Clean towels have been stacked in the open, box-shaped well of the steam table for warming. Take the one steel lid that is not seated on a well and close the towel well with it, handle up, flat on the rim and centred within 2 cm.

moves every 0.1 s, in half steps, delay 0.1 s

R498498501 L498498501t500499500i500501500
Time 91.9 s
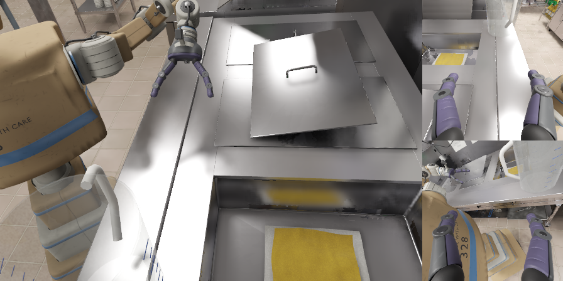C545 R363596340583550527504543410126t500426646i500574647e267595301 L471620415491550414400496509126t500575646i500426647e438612507

L502498503502500496500t500488500i500512500e506500498
L510498508505502489500t500488500i500512500e512496497
L523500516512504478500t500490500i500511500e514480495
L535502523516508467500t500493500i500511500e514460500
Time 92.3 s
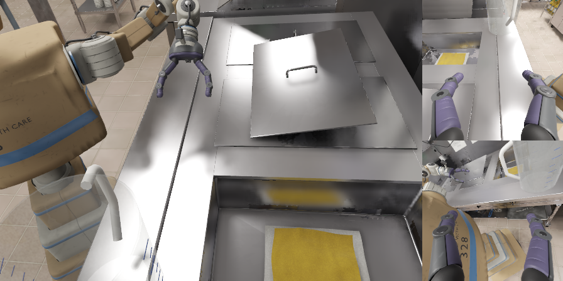C545 R363596340582550527504543410126t500426646i500574647e267595301 L472620416492552415400501510109t500563646i500437647e439612507

L549502530523512455500t500494500i500511500
L558504536530516448500t500495500i500511500
L563504537535518445500t500494500i500511500
L566506537538520445500t500493500i500511500e512422489
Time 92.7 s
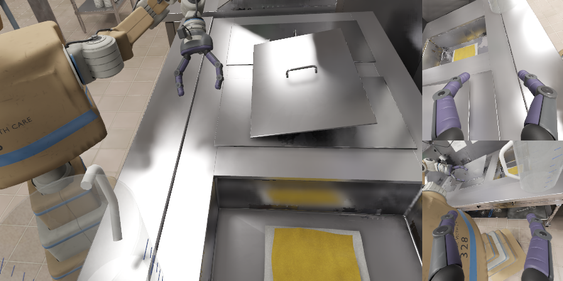C545 R363596340582550527504543410126t500426646i500574647e267595301 L484622422504567426407529522089t500556647i500450647e442601506

L567506539541524446500t500492500i500511500e504412485
L568506541543526449500t500492500i500512500e504410481
L567506539545528453500t500492500i500512500e512422475
L567506539547528456500t500492500i500512500
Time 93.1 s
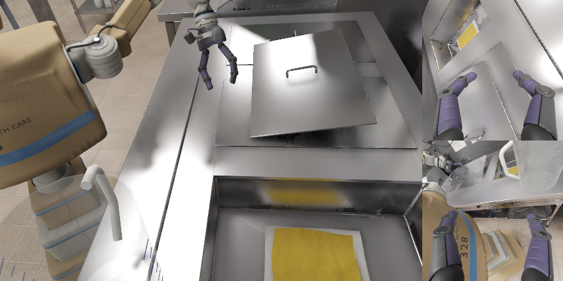C545 R363595340582550527504543410126t500426646i500574647e267595301 L498624431519582446428550549066t500546647i500464647e444584503

L569506538550530459500t500493500i500513500
L569506538552530463500t500489500i500513500
L567506539554532466500t500488500i500506500
L567508539556532469500t500487499i500506499
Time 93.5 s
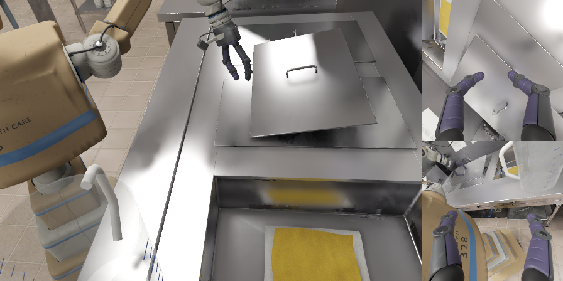C545 R363596340582550527504543410126t500426646i500574647e267595301 L513626439533589470456543579039t500534647i500478647e449572497

L569508538557532474500t500487499
L570508540559534477500t500496499i500508498
L570508540560534481500t500487495i500522491
L570508540562532485500t500496499i500505498
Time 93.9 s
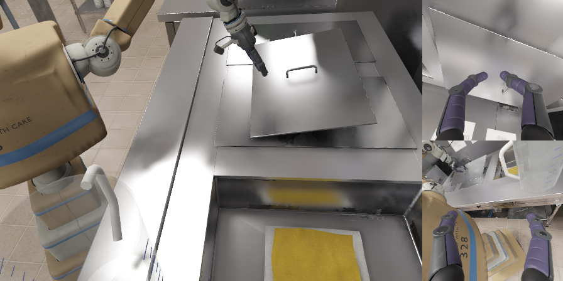C545 R363596340582550527503543410126t500426646i500574647e267595301 L528628447545589497483512598020t500522645i500485646e457564487

L568508536562530487500t500487496i500514494
L568508536562530492500t500502503i500488505
L562506535558526497500t500504503
L555506531552522499500
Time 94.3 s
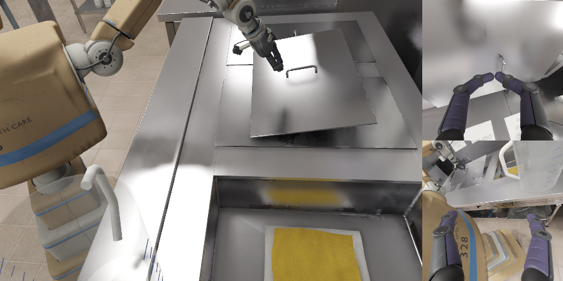C545 R363596340582550527503543410126t500426646i500574647e267595301 L543631455552582524504470595006t500514644i500492644e466560474

L540504524540516499500
L527500515528510498500
L514498510516506499500
Li500499500
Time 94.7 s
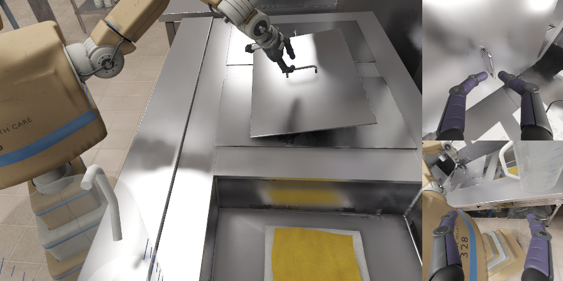C545 R363596340582550527504543410126t500426646i500574647e267595302 L551632460555574539514445583018t500518646i500483647e473560462

hold
hold
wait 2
L497494502
L494492502
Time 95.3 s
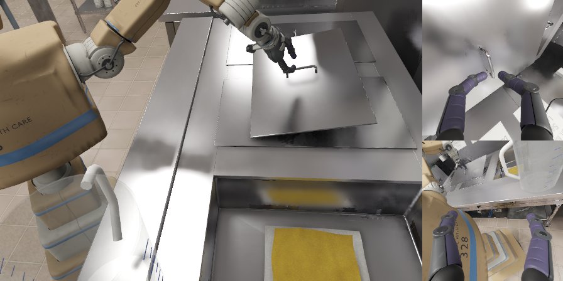C545 R363596340582550527504543410126t500426646i500574647e267595301 L551632460555573540514445582019t500518646i500482647e473560462

hold
hold
L498496501
hold
L499500503
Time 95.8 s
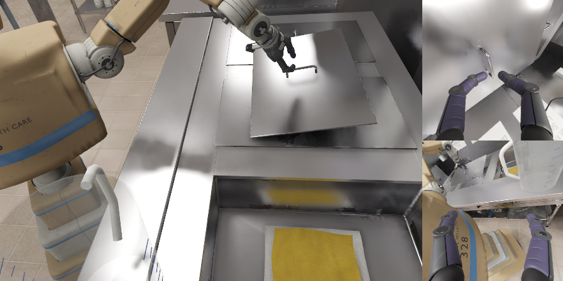C545 R363596340582550527504543410126t500426646i500574647e267595301 L551631460555573540514445582019t500518646i500482647e473559462

L504508507
L511518512
L518530517
L523534520
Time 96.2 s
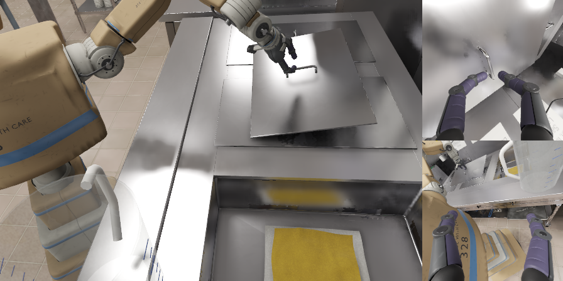C545 R363596340582550527504543410126t500426646i500574647e267595301 L553633461555573540514445582019t500518646i500482647e474561462

L521528517
L515522514t500495500i500505500
L509516510
L507510510t500495500i500505500
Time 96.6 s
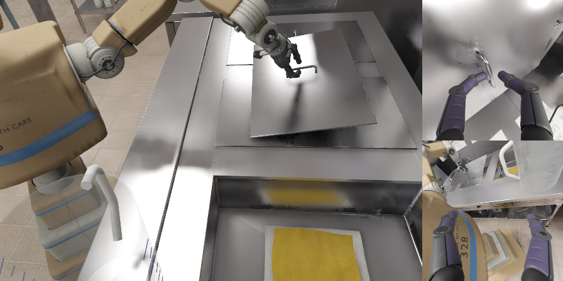C545 R363596340582550527504543410126t500426646i500574647e267595302 L557641465555573540514445582015t500516646i500484647e477567462

Lt500495500i500505500
Lt500495500i500505500
Lt500495500i500505500
L497492499t500495500i500505500
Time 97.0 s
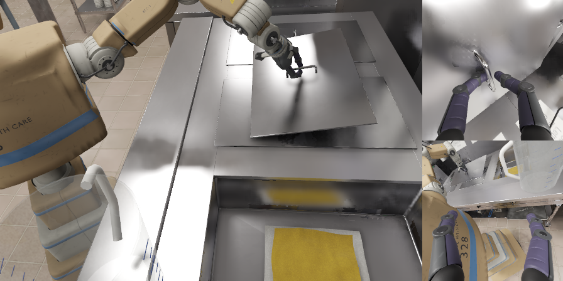C545 R363596340582550527504543410126t500426646i500574647e267595302 L558642466555573540514445582003t500509646i500490647e477567463

L497486499t500499499i500503499
L498476501t500497498i500507496
L497462499t500494496i500513493
L495452496t500493496i500518491
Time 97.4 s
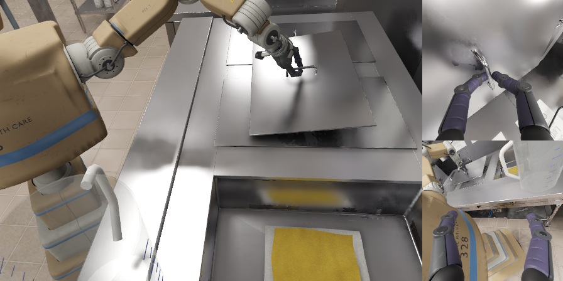C545 R363596340582550527504543410126t500426646i500574647e267595302 L559641466555574540514445582002t500506645i500488648e477567462

L493452490
L492456488
L494464487i500515493
L493476490
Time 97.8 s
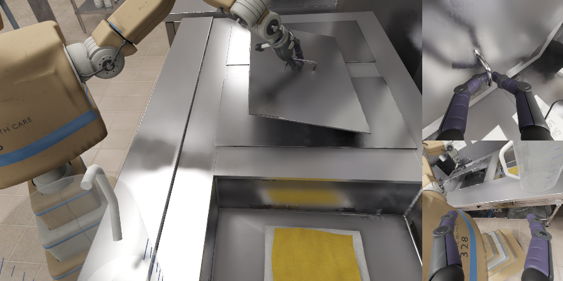C545 R363596340582550527504543410126t500426646i500574647e266595302 L558633464555573540514445582000t500504644i500491647e475563461

hold
hold
hold
L496490498
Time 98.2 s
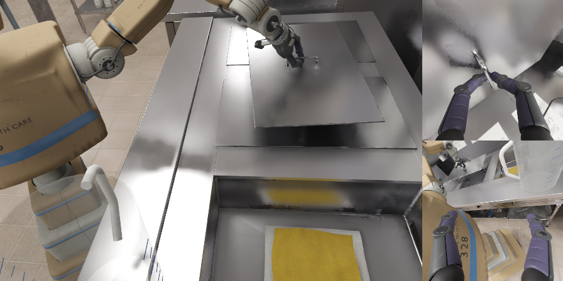C545 R363596340582550527504543410126t500426646i500574647e266595302 L558631463555573540514445582000t500503643i500491647e475561460

L494486494499502498500
R496498501 L493480490499504498500
L493478486500506500500
L491476480500508500500
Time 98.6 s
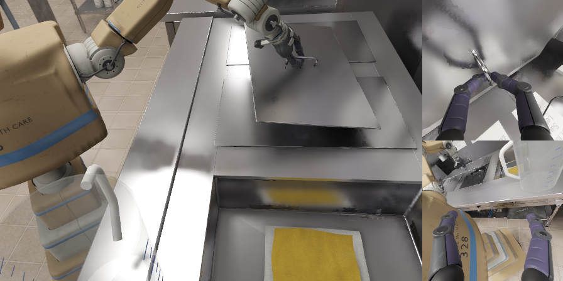C545 R363596340582550527504543410126t500426646i500574647e266595302 L557629461556573539515445582000t500503643i500491647e474560460

L489476473500510500500
L488480467499512498500e492486491
L487484463500514500500
L485488457500516500500
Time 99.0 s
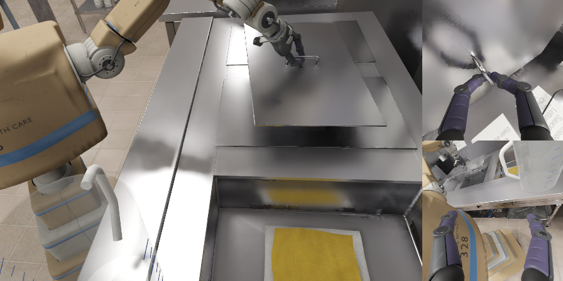C545 R363596340582550527504543410126t500426646i500574647e266595302 L556626456559573535520445581000t500503643i500491647e472558460

L485490452500518500500
L483494446497520499500
L482494442498522501500
L481492436500524500500
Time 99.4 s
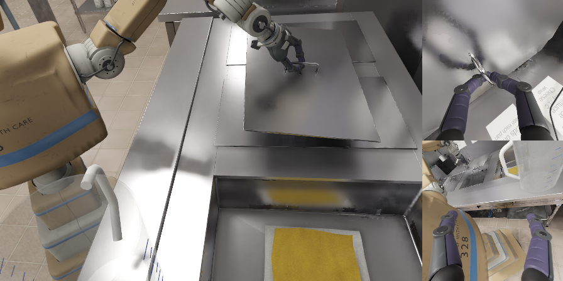C545 R363596340582550527504543410126t500426646i500574647e267595302 L554626445563573526532445577000t500503643i500491647e471556459

L481492429500526500500
L479494422499528498500
L477494419498530501500
L477494412498532501500
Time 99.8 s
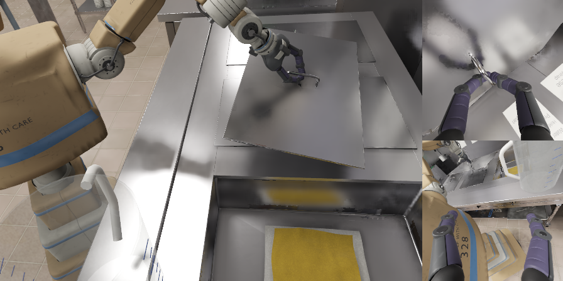C545 R363596340582550527504543410126t500426646i500574647e267595302 L551625431567573516544444571000t500503643i500491647e470555458

L479494408498534501500
L480494402499536498500
L478492396499538498500t500496499
L480492395498538501500
